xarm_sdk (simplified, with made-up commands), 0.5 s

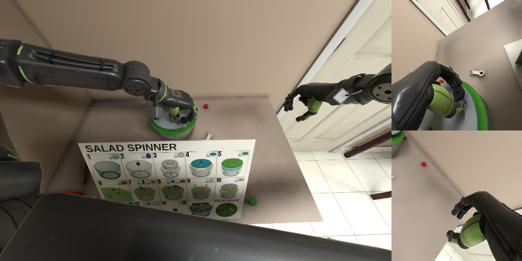R 453 -268 197, 0 0 -100, 90 45 -1, 33, tips 15 23 124, 24 71 125, 7 70 125, -10 40 66, -21 39 60. L 413 103 142, 1 1 -100, -51 86 0, 32, tips 15 -24 124, 24 -70 125, 6 -70 125, -10 -40 66, -21 -39 60. Base. Head 9 56. Camera 92 9 562, 55 8 -83, 15 -99 0
right.set_servo_cartesian([453.1, -267.7, 197.4, -179.7, 0.0, 116.4])
right.set_gripper_position(292)
right.move_thumb(14.8, 22.6, 124.1)
right.move_index(23.6, 70.8, 124.9)
right.move_middle(6.9, 70.5, 124.7)
right.move_ring(-9.9, 39.9, 66.3)
right.move_little(-21.1, 39.0, 59.6)
left.set_servo_cartesian([413.1, 102.8, 142.1, -180.0, 0.7, -149.5])
left.set_gripper_position(281)
left.move_thumb(15.2, -23.5, 124.1)
left.move_index(23.7, -70.2, 125.2)
left.move_middle(5.9, -70.3, 125.0)
left.move_ring(-9.8, -40.4, 65.8)
left.move_little(-21.2, -39.2, 59.5)
base.move(0.0, 0.0, 0.0)
head.move(8.6, 56.0)

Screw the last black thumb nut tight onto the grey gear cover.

right.set_servo_cartesian([453.2, -267.1, 197.1, -179.7, 0.0, 116.5])
right.set_gripper_position(293)
right.move_thumb(14.6, 22.3, 124.1)
right.move_middle(6.8, 70.6, 124.7)
right.move_ring(-9.9, 39.9, 66.1)
right.move_little(-20.8, 38.9, 59.6)
left.set_servo_cartesian([414.9, 104.0, 142.8, -179.5, 0.4, -107.4])
left.set_gripper_position(280)
left.move_thumb(15.4, -23.3, 124.1)
left.move_middle(5.5, -70.5, 125.0)
left.move_ring(-9.9, -40.9, 65.1)
left.move_little(-21.7, -39.3, 59.0)
base.move(0.1, 0.0, 0.0)
